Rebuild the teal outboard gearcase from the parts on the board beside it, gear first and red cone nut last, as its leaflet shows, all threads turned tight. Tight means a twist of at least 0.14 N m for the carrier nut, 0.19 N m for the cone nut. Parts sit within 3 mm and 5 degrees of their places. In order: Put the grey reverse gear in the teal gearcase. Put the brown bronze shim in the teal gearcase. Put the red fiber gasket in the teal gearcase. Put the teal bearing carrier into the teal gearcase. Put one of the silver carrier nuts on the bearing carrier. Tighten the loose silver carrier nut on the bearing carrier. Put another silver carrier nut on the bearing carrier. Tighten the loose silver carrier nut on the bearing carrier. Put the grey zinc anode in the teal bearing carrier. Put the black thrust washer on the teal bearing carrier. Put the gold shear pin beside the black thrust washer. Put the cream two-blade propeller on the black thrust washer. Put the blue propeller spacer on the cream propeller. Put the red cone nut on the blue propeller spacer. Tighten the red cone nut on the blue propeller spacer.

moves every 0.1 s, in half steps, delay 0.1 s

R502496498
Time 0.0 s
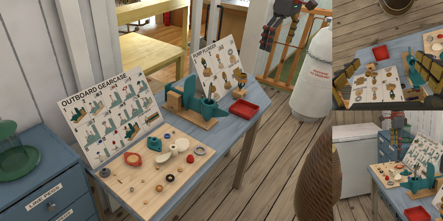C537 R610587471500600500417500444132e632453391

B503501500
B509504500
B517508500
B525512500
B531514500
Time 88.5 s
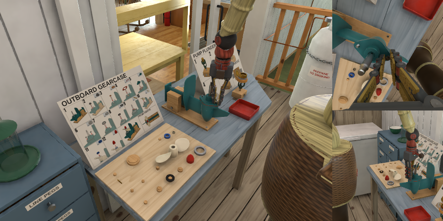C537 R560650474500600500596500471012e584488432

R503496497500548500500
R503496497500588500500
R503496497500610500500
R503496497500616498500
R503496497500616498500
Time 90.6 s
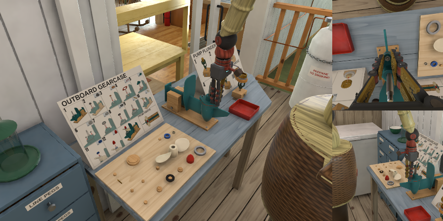C537 R560650474500600500428500431017e584488432

R504482499500456500500
R503480497500424502500
R503488495500400502500
R505496497500386500500
R504496499500382500500
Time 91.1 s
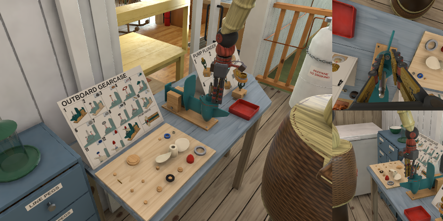C537 R561648473500600500478500402017e584486430

R502496500500382500500
R502496500500380502500
R500498500500380502500
R500498500500382500500
R500502500502398500500
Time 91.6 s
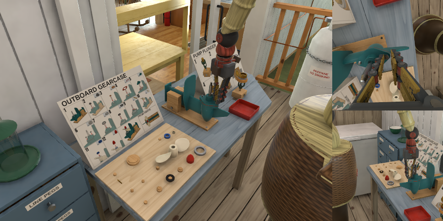C537 R561648474500600500574500433017e584486430

R500510500500430500500
R500512500500462500500
R502506500
R502500500500496502500
Re494500509
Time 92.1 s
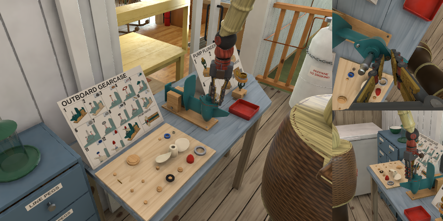C537 R560650474500600500596500472017e584488431

hold
hold
hold
R502496498500502500482
hold
R502496500500502500500
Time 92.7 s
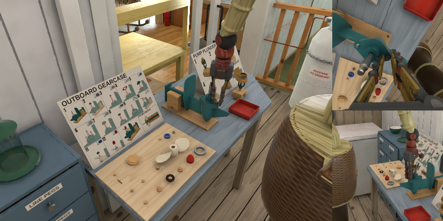C537 R560650474500600500596500472017e584487432

R502498500500502500500
R502498500500504500500
R503496497500510500500
R503496497500548500500
R503496497500588500500
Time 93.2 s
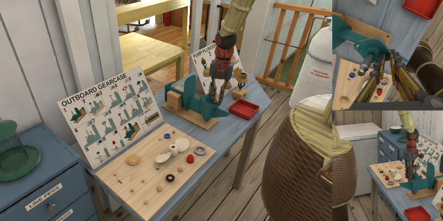C537 R560650474500600500594500465012e584488432

R503496497500612500500
R503496497500616500500
R503496497500616500500
R503496497500616498500
R503496497498616498500
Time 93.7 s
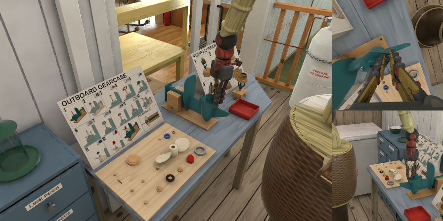C537 R560650474499600501523501403010e583487432

R503496497498616500500
R503496497500616500500
R503496497500610500500
R503496497500572500500
hold
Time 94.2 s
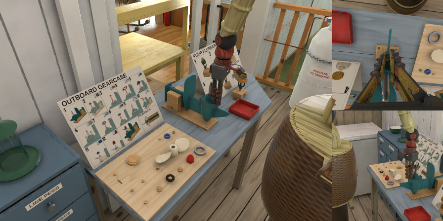C537 R560651474500600500431500427010e583488432

hold
hold
R502496498500500500510
R502496498500500500507
hold
hold
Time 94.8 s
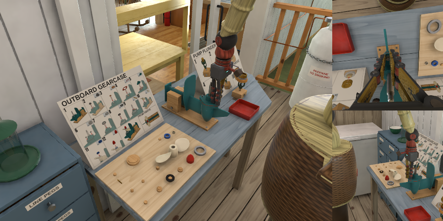C537 R560650474500600500427500431013e583488432

hold
hold
R502492500500484500500
R504484499500454500500
R503480497500424500500
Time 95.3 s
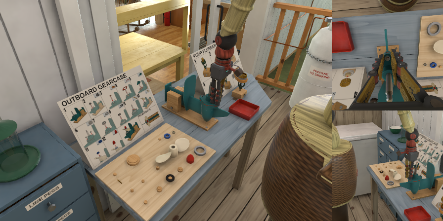C537 R560649474500600500438500422017e584487431

R505488497500400500500
R503494497500386500500
R503498497500380500500
R502496500500380500500
R502498500500382500500
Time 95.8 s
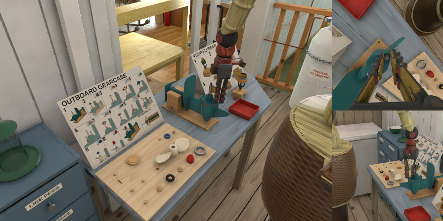C537 R561648473500600500531500405017e584486430

R502496500500382500500
R500496500500380500500
R500502500500398500500
R500512500500430500500
R500514500500462500500
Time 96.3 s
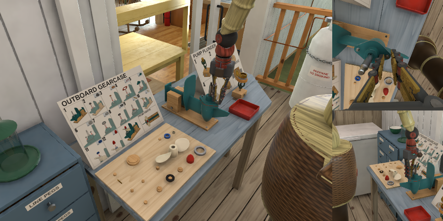C537 R560649474500600500594500466017e584487431

hold
R502498500500496502500
hold
hold
hold
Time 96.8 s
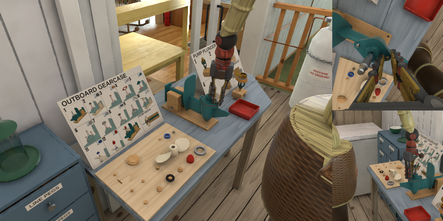C537 R560650474500600500596500473017e584487432

R502498500500502500482
hold
R502496498500502500500
R502496498500504500500
hold
R504498499500510500500
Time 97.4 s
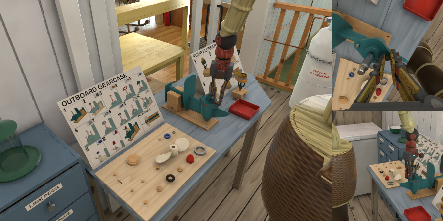C537 R560650474500600500596500471012e583488432

R504498499500548500500
R504498499500588500500
R503498497500612500500
R503498497500616500500
R503498497498616500500
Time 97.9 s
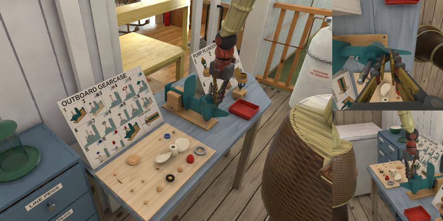C537 R560650474500600501560501420011e583487431

R503498497498616500500
R503498497498616500500
R503498497498616500500
R503498497498616500500
R503498497498608500500
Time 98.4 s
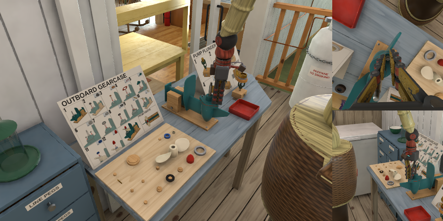C537 R560650474500600501462500408010e584488432

R503498497498570500500
R502498498498528500500
hold
hold
R502498498500500500510
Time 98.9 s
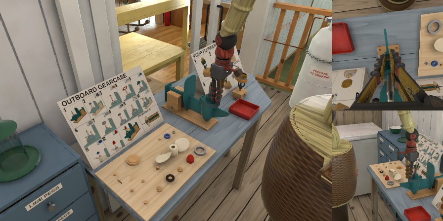C537 R560650474500600500428500431010e583488432

R502498498500500500507
hold
hold
hold
hold
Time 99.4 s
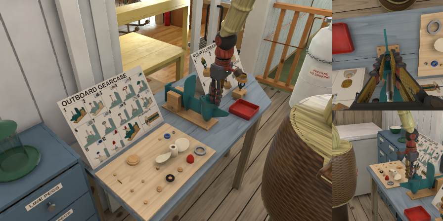C537 R560650474500600500428500431017e583488432

R504496499500496500500
R504488499500470500500
R504480499500440500500
R503482497500410500500
R503492497500392500500
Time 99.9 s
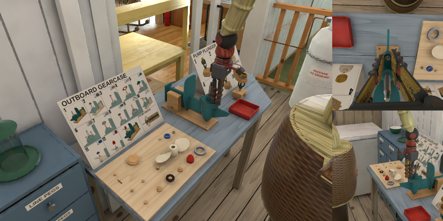C537 R561648474500600500450500413017e584486430

R503498497500384500500
R502498500500382500500
R502496500500380500500
R502496500500380500500
R500496500500382500500
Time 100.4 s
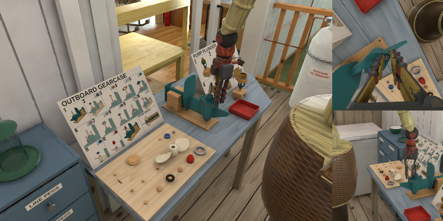C537 R561648473500600500550500413017e584486430

R500498500500386500500
R500506500500414502500
R500514500500446502500
R502510500500476500500
R502502500500492500500
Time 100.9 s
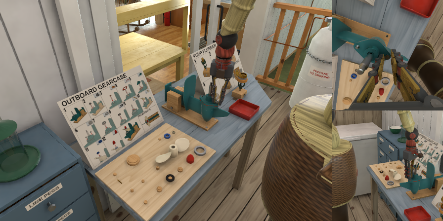C537 R560650474500600500596500471017e583488432

R502498500
hold
R502498500500500500482
hold
R502498500500502500500
R502498500500504500500
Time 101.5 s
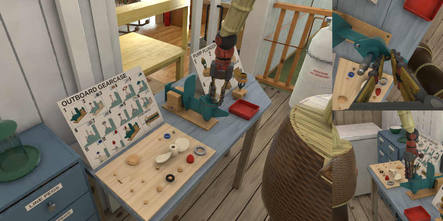C537 R560650474500600500596500472017e583488432

hold
R503496497500502500500
R503496497500510500500
R503496497500548500500
R503496497500588500500
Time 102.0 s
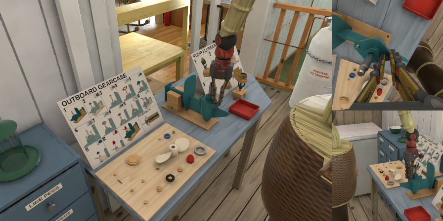C537 R560651474500600500594500465011e584488432

R503496497500610500500
R503496497500616500500
R503496497500618498500
R503496497498618498500
R503496497498616500500
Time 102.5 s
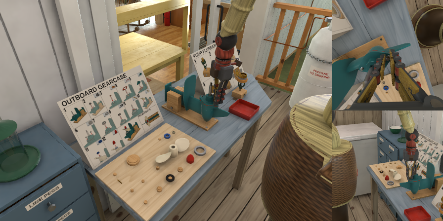C537 R560651474500600501523501403010e583488432

R503496497498616500500
R503496497498616500500
R503498497498610498500
R503498497498570500500
R503498497500528500500
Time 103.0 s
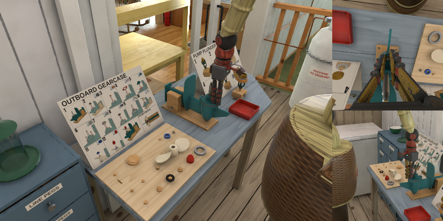C537 R560651474500600500432500427010e584488432

R502498498500506500500
hold
hold
R502498498500500500510
R503498497500500500507
hold
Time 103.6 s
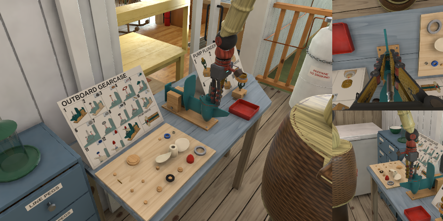C537 R560651474500600501427500431010e583488432

hold
hold
hold
R502498500498494500500
R504490499500470500500
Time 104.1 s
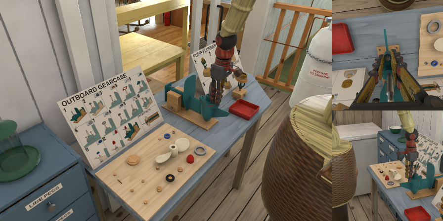C537 R560650474500600500428500431017e584488432

R503482497500438500500
R503482497500410500500
R503490497500392500500
R504496499500382500500
R502496500500380500500
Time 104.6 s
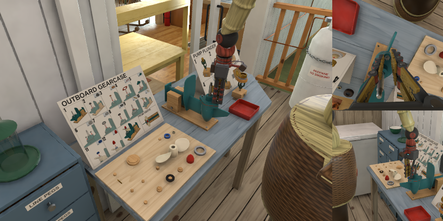C537 R561648473500600500488500401017e584486431

R500496500500380500500
R500496500500380502500
R502496500500382502500
R502498502500386500500
R500506502500414500500
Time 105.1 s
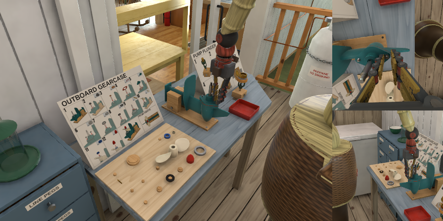C537 R561648473500600500581500441017e584486431

R498514500500446500500
R500510498500474500500
R502502498
hold
hold
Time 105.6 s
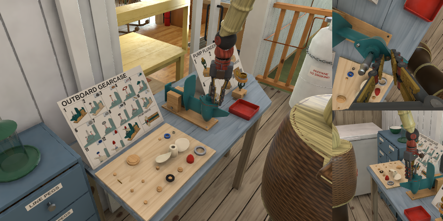C537 R560650474500600500596500474017e583488432

R504498499500502502483
hold
R502498500500504500500
hold
hold
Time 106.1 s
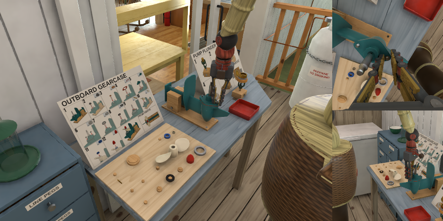C537 R560651474500600500596500472013e584488432

R504496499500502500500
R504496499500504500500
R504496499500510500500
R504496499500548500500
R504496499500588500500
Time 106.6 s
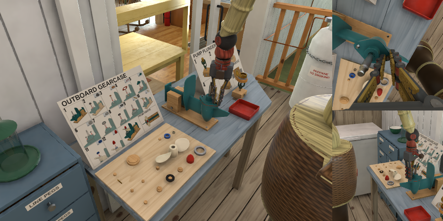C537 R560651474500600500594500465011e584488432

R504496499500612500500
R504496499500616498500
R504496499500616498500
R503496497500616498500
R503496497498616500500
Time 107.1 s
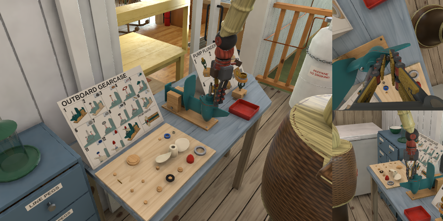C537 R560651474500600501523501403010e584488431

R503496497498610500500
R503496497498572500500
hold
hold
hold
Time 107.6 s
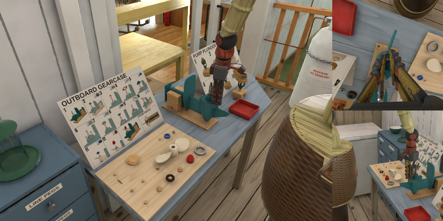C537 R560651474500600501462500407010e584488431

R503496497498520500500
R503496497500536500500
R503496497500530500500
hold
hold
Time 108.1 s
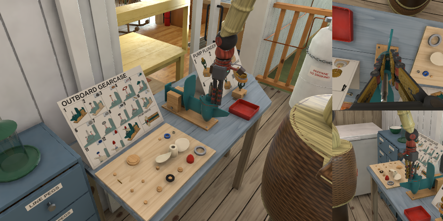C537 R560651474500600501448501415010e584488431

R502496498498520500500
R502496498498534500500
R502496498498528500500
hold
hold
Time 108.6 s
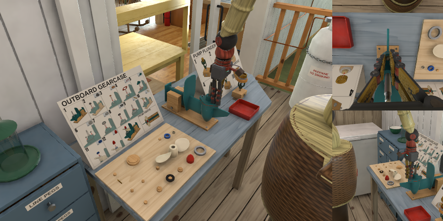C537 R560651474500600500435500424010e584488432

R502496498500504500510
R502496498500504500507
hold
hold
R504496499500496500500
